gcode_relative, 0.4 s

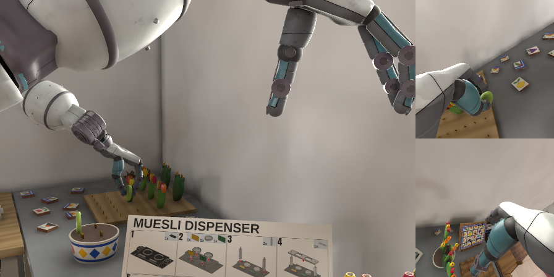R 697 -651 560, 8 -6 -99, 80 -59 10, 119, tips 21 -14 152, 30 130 154, 6 130 155. L 633 379 132, 1 1 -100, -98 -17 -1, 8, tips 22 -43 153, 34 -72 155, 9 -72 154. Camera 363 -1115 629, 34 92 -21, 94 -35 1

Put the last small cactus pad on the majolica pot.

T1 G91 G1 X0.0 Y0.1 Z0.0
T2 G91 G1 X-62.6 Y-95.6 Z28.0 A-0.5 B-0.2 C5.6 S0.0
